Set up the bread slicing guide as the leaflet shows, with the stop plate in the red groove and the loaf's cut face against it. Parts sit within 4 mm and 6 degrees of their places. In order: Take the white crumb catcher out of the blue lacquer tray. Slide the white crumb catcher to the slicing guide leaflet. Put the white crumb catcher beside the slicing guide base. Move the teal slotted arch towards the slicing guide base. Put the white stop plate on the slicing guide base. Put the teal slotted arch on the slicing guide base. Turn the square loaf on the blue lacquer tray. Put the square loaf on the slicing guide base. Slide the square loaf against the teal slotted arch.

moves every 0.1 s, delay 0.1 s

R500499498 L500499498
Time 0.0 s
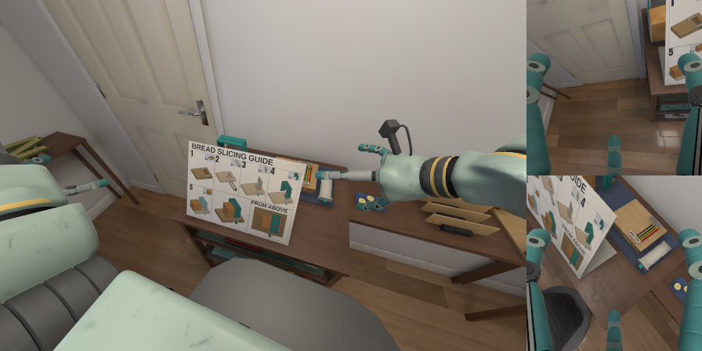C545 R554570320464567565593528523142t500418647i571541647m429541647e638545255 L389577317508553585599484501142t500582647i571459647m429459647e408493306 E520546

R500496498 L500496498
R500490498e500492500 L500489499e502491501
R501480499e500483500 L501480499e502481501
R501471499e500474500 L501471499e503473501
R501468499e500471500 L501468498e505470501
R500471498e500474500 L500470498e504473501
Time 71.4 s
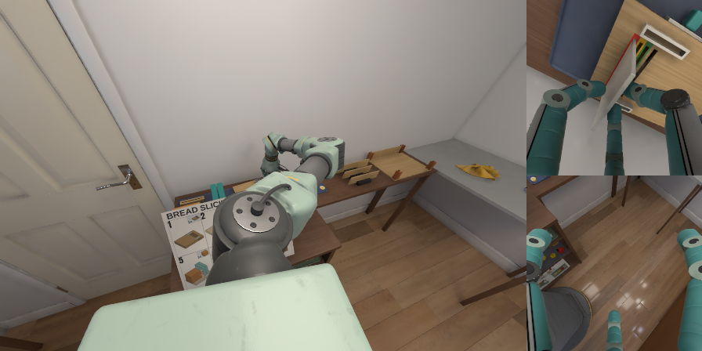C540 R607572230537567564567528431142t500418647i571541647m429541647e594547124 L511648423497598520485519403023t500519646i517490647m483491647e548568356 E580540

hold
hold
L499492497
L500485496t500504500i504498500m496498500
L500478495t500513500i511494500m489494500
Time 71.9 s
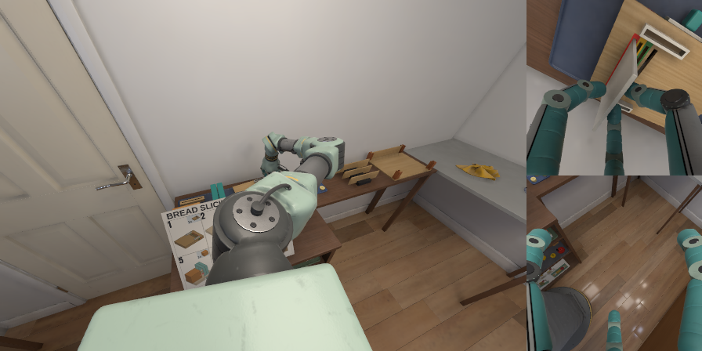C540 R607572230537567564567528431142t500418647i571541647m429541647e594547124 L511648423497598520485519403022t500519646i517490647m483490647e549568356 E580540

L498476493500499500500t500520500i518490500m482490500
L491476488502497499500t500524500i522487500m478487500
L481479482504495498500t500520500i519489500m481489500
L468480475505493498500
L459480469505491497500
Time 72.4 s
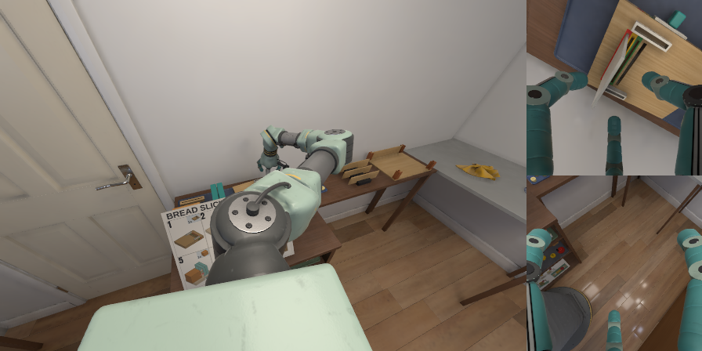C540 R607572230537567564567528431142t500418647i571541647m429541647e593547124 L508638419497598522488521403075t500546647i539477647m461478647e552561354 E580540

L454480466505490497500t500502500
L452481464505489497500
L453482463503487498500
L454484461501485499500
L455489461499485499500
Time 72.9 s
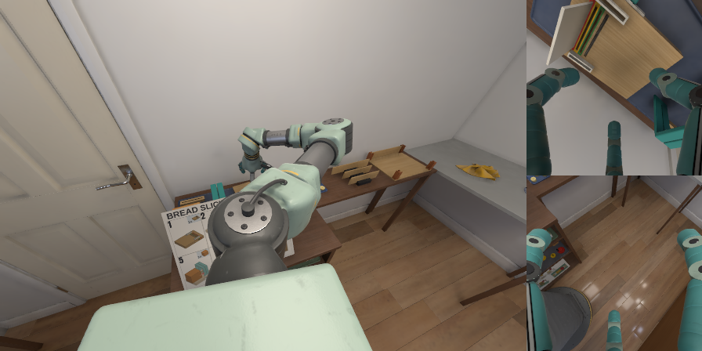C540 R607572230537567564567528431142t500418647i571541647m429541647e594547125 L491631406498596529503529404087t500552647i545474647m455474647e549554357 E580540

L454495460497487499500
L453500461495489499500
L452503462495491499500
L455505465495492498500
L460507469495493498500
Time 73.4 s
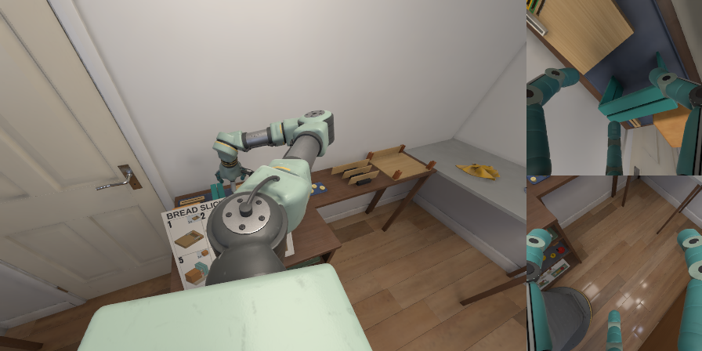C540 R607572231537567564567528431142t500418647i571541647m429541647e594547125 L468628387493597524524525406087t500552647i545474647m455474647e537552364 E580540

L470508477496495499500
L481508486497496499500
L491505493
hold
hold
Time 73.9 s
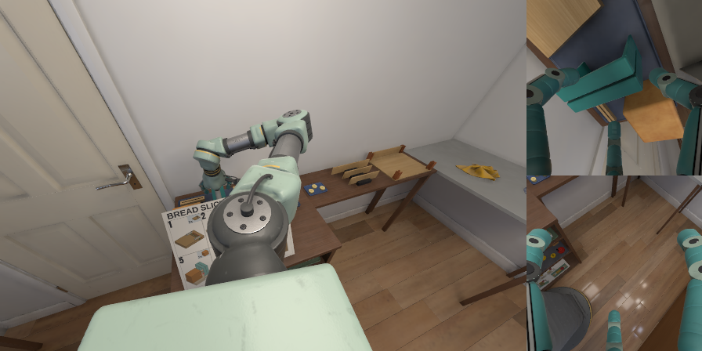C540 R607572231537567564567528431142t500418647i571541647m429541647e594547125 L456632378494598518532519407087t500552647i545474647m455474647e525554369 E580540

hold
hold
L498505501
L498512502
L498518503500499500500
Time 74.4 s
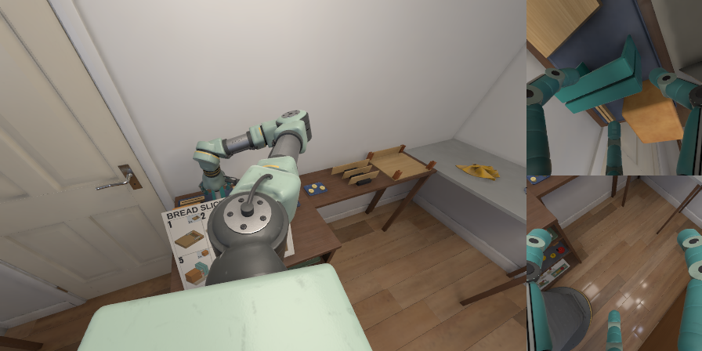C540 R607572231537567564567528431142t500418647i571541647m429541647e594547125 L455633378494598518533519407087t500552647i545474647m455474647e525554369 E580540

L498520503e499511500
L499518503
L499514502
L499508501
hold
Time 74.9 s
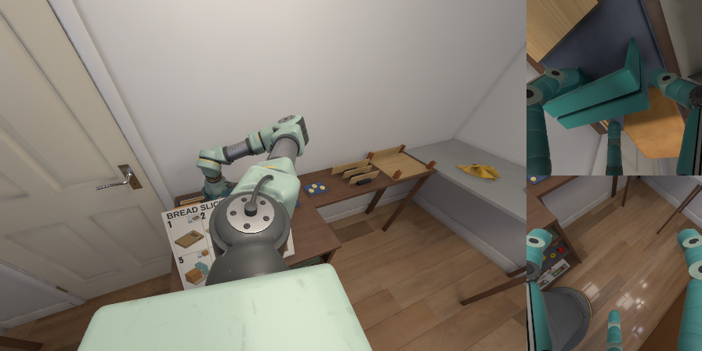C540 R607572231537567564567528431142t500418647i571541647m429541647e594547125 L455642379494598518533519408087t500552647i545474647m455474647e523558369 E580540

hold
Lt500496500i497502500m503502500
Lt500488500i490506500m510506500
Lt500488500i490506500m510506500
Lt500488500i490506500m511506500
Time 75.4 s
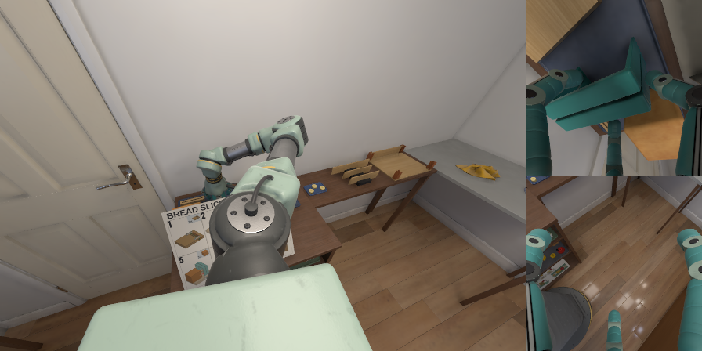C540 R607572230537567564567528431142t500418647i571541647m429541647e594547125 L455642380494598518533519408073t500544647i539477647m461478647e523558369 E580540

Lt500498499i498501499m502501499
Lt500492498i489506497m511506497
Lt500484495i480511493m520511493
Lt500479494i474515490m525514490
L499497498t500481494
L499493498
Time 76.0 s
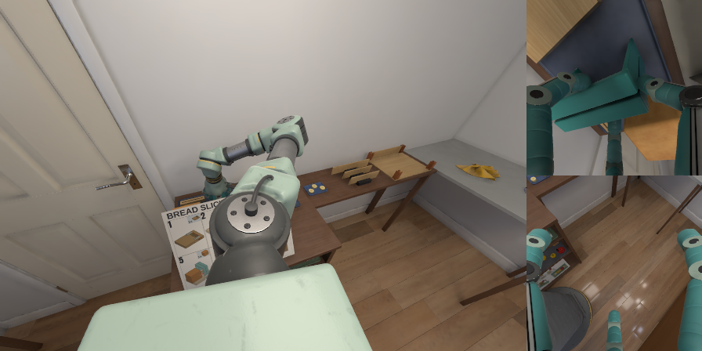C540 R607572231537567564567528431142t500418647i571541647m429541647e594547125 L455643380494598518533519408059t500537646i533481646m467481646e523558369 E580540

L499488498i475513491m524513491
L499486499
L499485499
L499489499
hold
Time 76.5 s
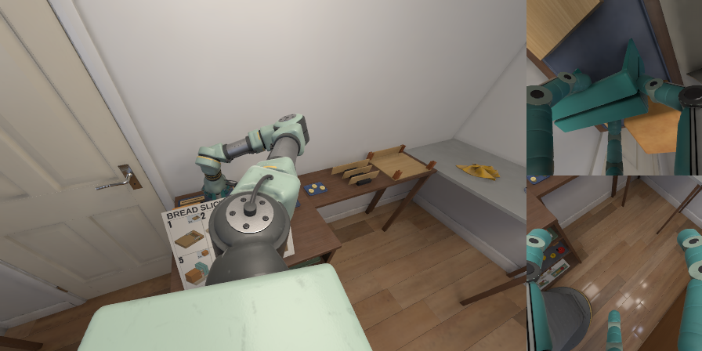C540 R607572230537567564567528431142t500418647i571541647m429541647e594547124 L455639380494598518533519408058t500536646i533481646m467482646e523557369 E580540

hold
hold
L504493501501500500500
L510487504
L523481511502499499500
L535479517502498498500
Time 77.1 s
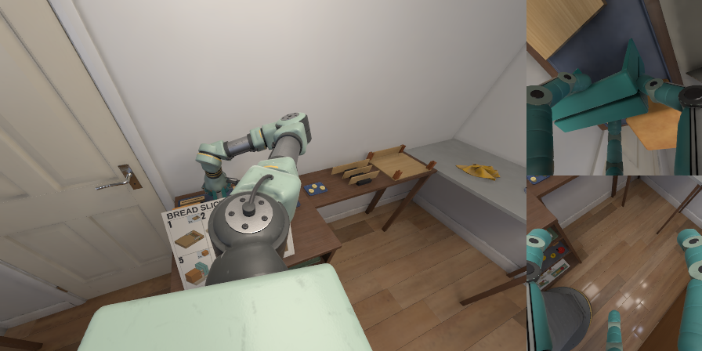C540 R607572230537567564567528431142t500418647i571541647m429541647e594547124 L456636380494598518533519408058t500536646i533481646m467482646e526555368 E580540

L546479522503498498500
L552479525503498498500
L554482527504498498500
L554484528504498497500
L554490528504498496500i475512491m525512491
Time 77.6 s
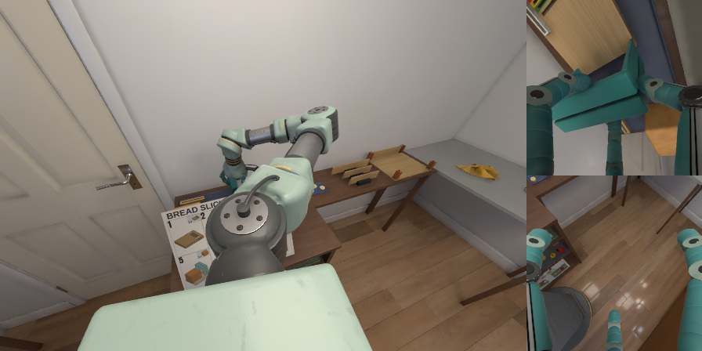C540 R607572230537567564567528431142t500418647i571541647m429541647e594547124 L477627391496598522537522410058t500536646i533481646m467482646e543548361 E580540

L553494530505498496500
L550501529505498496500
L545505528504498497500
L533509520503498497500
L520510512502498498500
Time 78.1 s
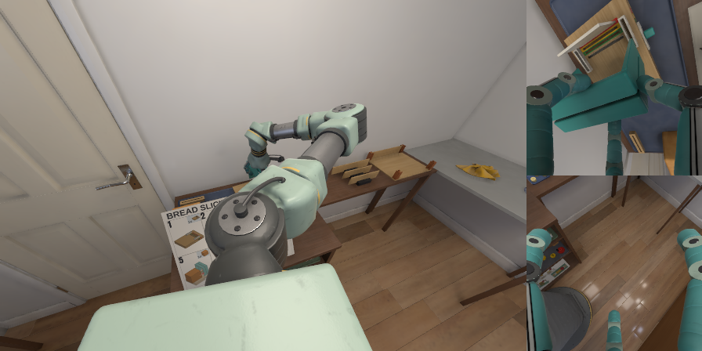C540 R607572231538567564567528431142t500418647i571541647m429541647e594547125 L499626404500596527541525412058t500536646i533481646m467481646e555545353 E580540

L508507504
hold
hold
hold
hold
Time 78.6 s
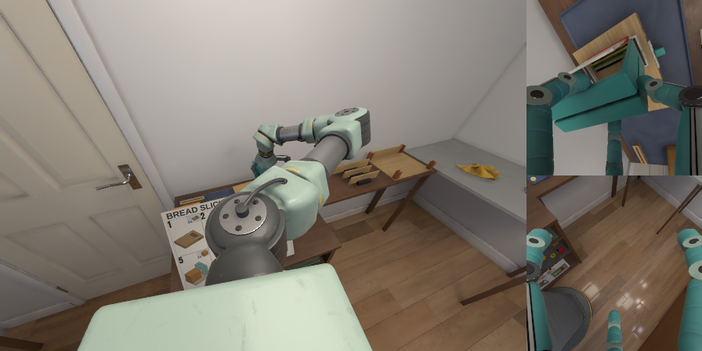C540 R607572230537567564567528431142t500418647i571541647m429541647e594547124 L506629409501596529543526413058t500536646i533481646m467481646e556546352 E580540

L499498499501500500500
L498498499
L498500499
L498503498
L499504498t500483495m526511491
L499503498
